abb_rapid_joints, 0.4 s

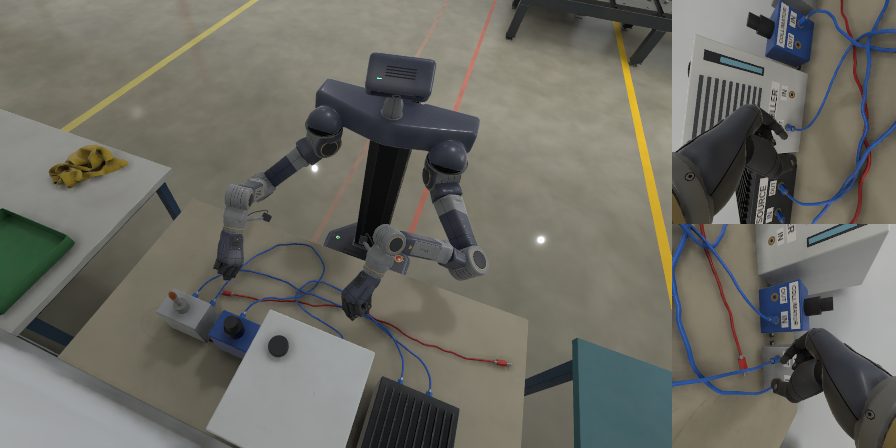R joints 46 59 -43 92 42 -81 -40, 611 -314 123, 39 -40 -83, 73 68 2, 16, tips 15 25 124, 15 68 125, 7 43 74, -10 40 66, -22 39 59. L joints 29 75 -62 97 42 -85 2, 583 112 138, 33 35 -88, -75 67 -2, 16, tips 15 -25 124, 15 -69 126, 6 -44 74, -10 -40 66, -21 -39 59. Torso joints 464. Base. Camera 945 148 1058, -55 -19 -81, -37 93 4
T_ROB_R: MoveAbsJ [45.6,59.3,-42.9,91.8,42.1,-81.3,-39.7], vmax, fine, tool0;
T_ROB_R: g_MoveTo 15.5;
T_ROB_R: Set_thumb [15.2,25.1,124.3];
T_ROB_R: Set_index [15.3,68.1,125.1];
T_ROB_R: Set_middle [6.7,43.1,74.2];
T_ROB_R: Set_ring [-10.1,40.0,65.8];
T_ROB_R: Set_little [-21.5,39.0,59.4];
T_ROB_L: MoveAbsJ [28.8,75.3,-62.5,96.5,42.2,-85.5,1.9], vmax, fine, tool0;
T_ROB_L: g_MoveTo 16.3;
T_ROB_L: Set_thumb [14.8,-25.1,124.3];
T_ROB_L: Set_index [15.4,-68.9,125.7];
T_ROB_L: Set_middle [6.2,-43.8,74.1];
T_ROB_L: Set_ring [-10.2,-40.1,65.9];
T_ROB_L: Set_little [-21.2,-39.0,59.3];
Set_torso [464.4];
Set_base [0.0,0.0,0.0];

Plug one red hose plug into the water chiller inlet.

T_ROB_R: MoveAbsJ [42.3,59.6,-44.8,93.0,35.1,-83.8,-28.7], vmax, fine, tool0;
T_ROB_R: g_MoveTo 15.3;
T_ROB_R: Set_thumb [15.4,25.0,124.3];
T_ROB_R: Set_index [15.2,67.8,125.1];
T_ROB_R: Set_middle [6.6,43.2,74.5];
T_ROB_R: Set_ring [-10.2,39.9,65.8];
T_ROB_R: Set_little [-21.3,39.1,59.2];
T_ROB_L: MoveAbsJ [41.2,72.3,-60.5,102.5,41.5,-90.5,3.5], vmax, fine, tool0;
T_ROB_L: g_MoveTo 16.5;
T_ROB_L: Set_thumb [14.6,-25.1,124.3];
T_ROB_L: Set_index [15.2,-68.1,125.7];
T_ROB_L: Set_middle [6.1,-44.1,73.5];
T_ROB_L: Set_ring [-10.3,-40.0,65.9];
T_ROB_L: Set_little [-21.6,-39.2,58.8];
